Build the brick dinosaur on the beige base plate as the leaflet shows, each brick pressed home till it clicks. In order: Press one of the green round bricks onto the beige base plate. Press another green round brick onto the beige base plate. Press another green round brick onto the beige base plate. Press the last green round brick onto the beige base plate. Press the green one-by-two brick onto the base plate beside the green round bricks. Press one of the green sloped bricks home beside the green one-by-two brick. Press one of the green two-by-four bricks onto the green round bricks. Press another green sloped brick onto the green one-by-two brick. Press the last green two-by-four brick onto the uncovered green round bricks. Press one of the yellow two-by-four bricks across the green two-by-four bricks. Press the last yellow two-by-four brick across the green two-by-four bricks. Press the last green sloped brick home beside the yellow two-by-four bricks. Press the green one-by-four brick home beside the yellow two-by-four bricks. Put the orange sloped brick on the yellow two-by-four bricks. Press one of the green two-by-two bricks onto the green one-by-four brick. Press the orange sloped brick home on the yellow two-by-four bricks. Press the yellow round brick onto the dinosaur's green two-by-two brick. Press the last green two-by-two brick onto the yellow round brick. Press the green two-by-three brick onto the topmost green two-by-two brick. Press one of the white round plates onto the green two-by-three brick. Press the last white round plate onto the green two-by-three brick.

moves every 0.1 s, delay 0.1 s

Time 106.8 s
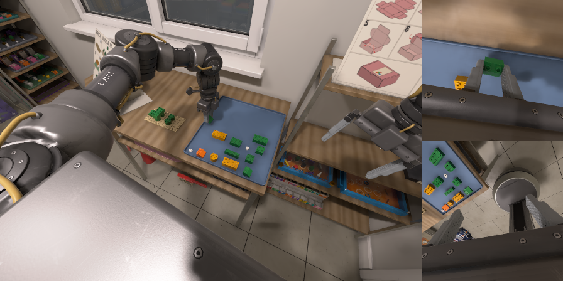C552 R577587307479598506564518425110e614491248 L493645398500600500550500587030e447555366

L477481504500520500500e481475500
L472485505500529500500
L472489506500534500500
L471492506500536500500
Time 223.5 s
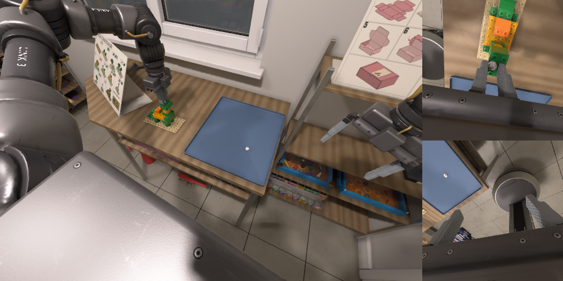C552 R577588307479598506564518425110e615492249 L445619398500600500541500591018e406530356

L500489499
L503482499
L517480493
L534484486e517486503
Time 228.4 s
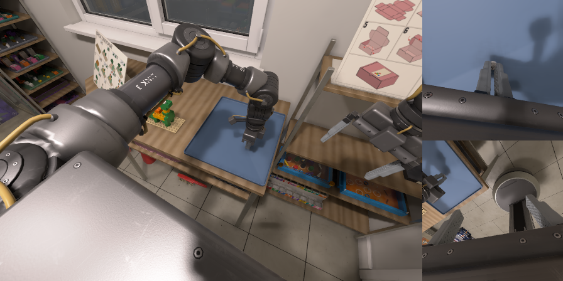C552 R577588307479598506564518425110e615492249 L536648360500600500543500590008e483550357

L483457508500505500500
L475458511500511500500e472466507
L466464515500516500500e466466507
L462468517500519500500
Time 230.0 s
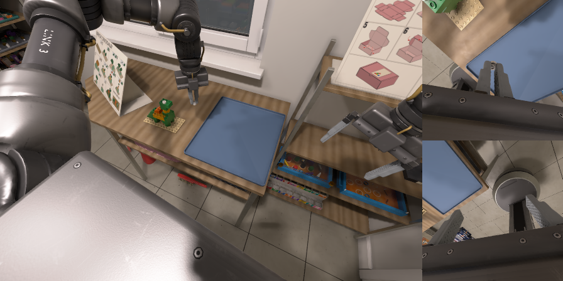C552 R577588307479598506564518425110e615492249 L477611388501600500598499520008e428521360

L453494522501520500500
L454496522501520500500
L455498521500520500500
L459501518500521501500e482506496
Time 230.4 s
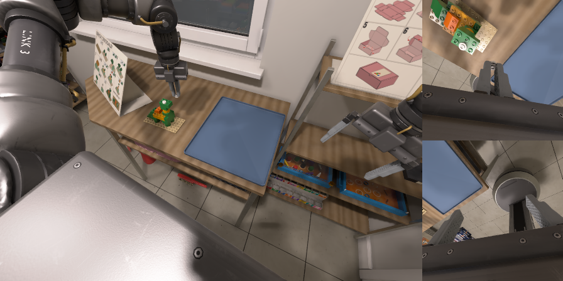C552 R577588307479598506564519425110e615492249 L458609397501600500600499492008e416521357

L469506514500521501500
L479512510501520500500
L490514506501516500500e495512502
L496514502500511500500e496513502
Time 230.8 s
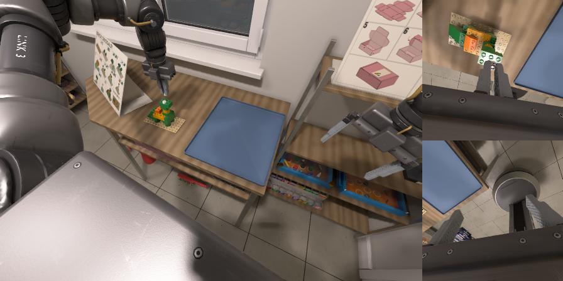C552 R577588307479598506564518425110e615492249 L447612402500600500594500466008e411523356

L499508500500506500500e498509502
L500503499
hold
hold
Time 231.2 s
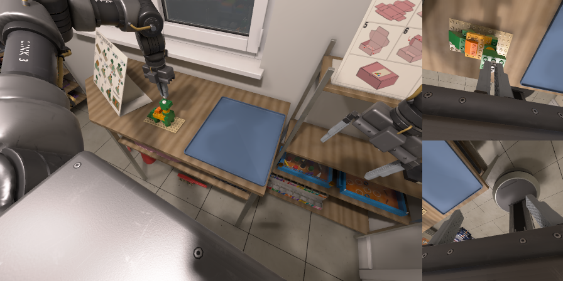C552 R577588307479598506564518425110e615492249 L446615402500600500591500459008e410527356

hold
L501504500
L501509500
L500510500
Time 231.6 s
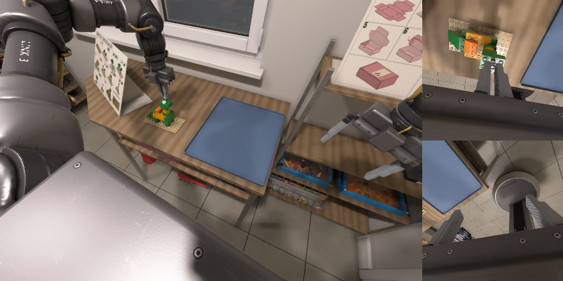C552 R577588307479598506564518425110e615492249 L447616402500600500591500459008e409527356

L500507499
L500505499
L500504499
L500504500
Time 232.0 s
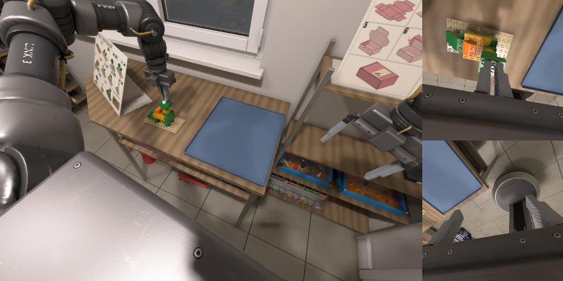C552 R577588307479598506564518425110e615492249 L447619402500600500591500459008e410528357

L500505500
L500506500
L500506500
hold
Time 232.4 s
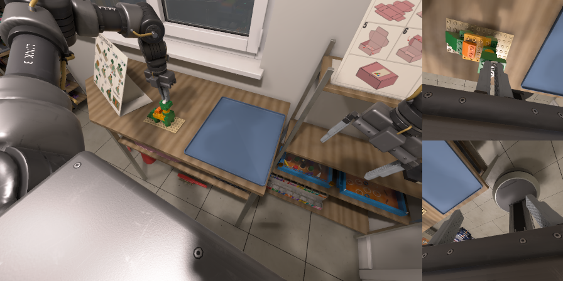C552 R577588307479598507564519425110e615492249 L447619402500600500591500459008e410529357

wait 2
L499507500
L499508500
L499504500
L499500500499500500510
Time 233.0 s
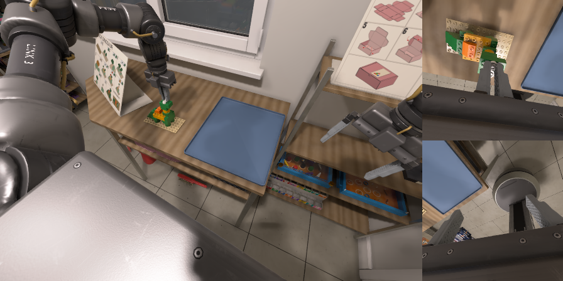C552 R577588307479598507564519425110e615492249 L447619402500600501591500459008e410529358

L499499500499500500509
hold
L500499499
L501498499
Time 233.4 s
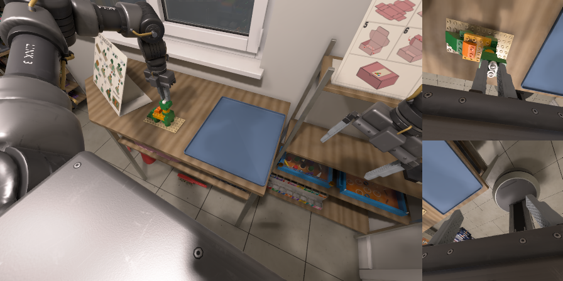C552 R577588307479598506564518425110e615492248 L446619402500600500591500459017e410529357

L501491499
L501482499
L505473491
L511470481
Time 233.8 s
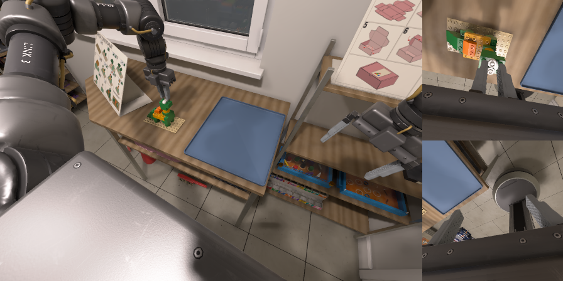C552 R577588307479598506564518425110e615492249 L447616401500600500591500459017e409527356

L520474467
L525482458500500501540
L528490454500500501540
L528495455499500500540
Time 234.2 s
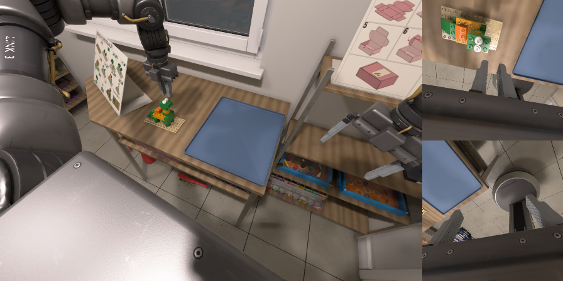C552 R577588307479598506564518425110e615492249 L453606391500600500591500459017e407523354

L526499458499500500540
L523502462499500500531
L519506468
L515508475
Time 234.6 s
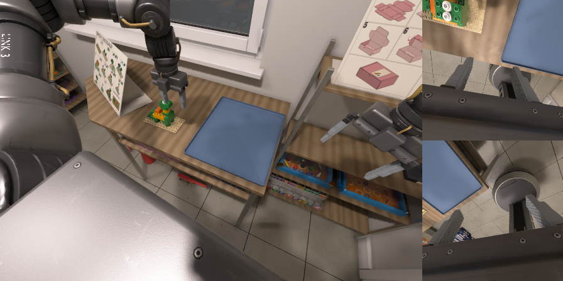C552 R577588307479598506564518425110e615492249 L463605374499600500591501459073e408521354

L510509483
L506509490
L503507495
hold
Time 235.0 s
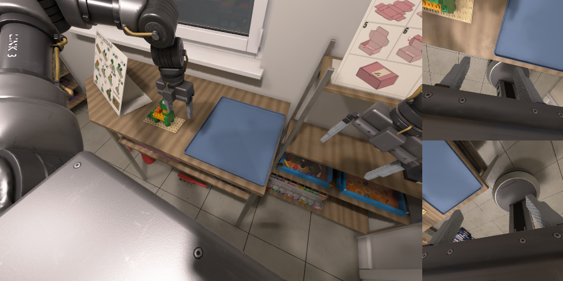C552 R577588307479598506564518425110e615492249 L468608367500600500591500459075e411522356

hold
hold
hold
hold
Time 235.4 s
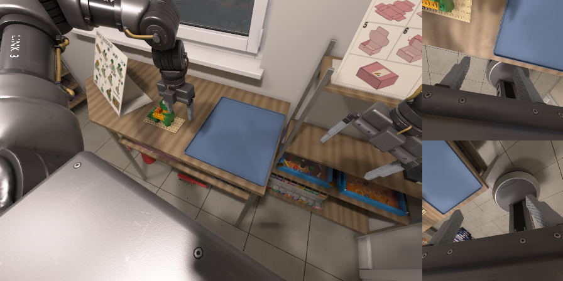C552 R577588307479598506564518425110e615492249 L468609366500600500591500459075e411523356

hold
hold
hold
hold
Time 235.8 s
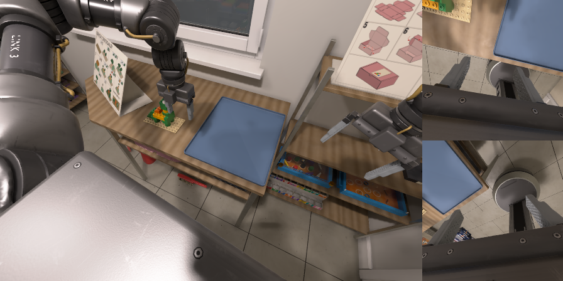C552 R577588307479598506564518425110e615492249 L468609366500600500591500459075e411523356

done
